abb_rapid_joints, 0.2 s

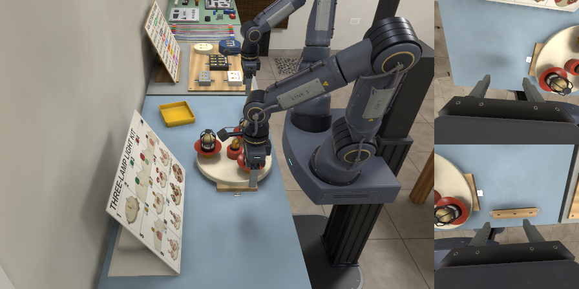R joints -58 -3 -63 128 -28 55 11, 300 -282 183, 0 0 -100, 0 -100 0, 72. L joints -4 8 -3 121 -24 54 16, 353 240 184, 0 0 -100, 0 -100 0, 72. Torso joints 524. Base. Camera 504 967 854, -6 -79 -61, -100 5 2
T_ROB_R: MoveAbsJ [-57.5,-3.4,-63.0,128.2,-28.5,54.9,11.4], vmax, fine, tool0;
T_ROB_R: g_MoveTo 71.8;
T_ROB_L: MoveAbsJ [-4.4,8.3,-3.0,120.7,-24.4,53.9,16.2], vmax, fine, tool0;
T_ROB_L: g_MoveTo 71.8;
Set_torso [523.5];
Set_base [0.0,0.0,0.0];

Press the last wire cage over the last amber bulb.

Stop;
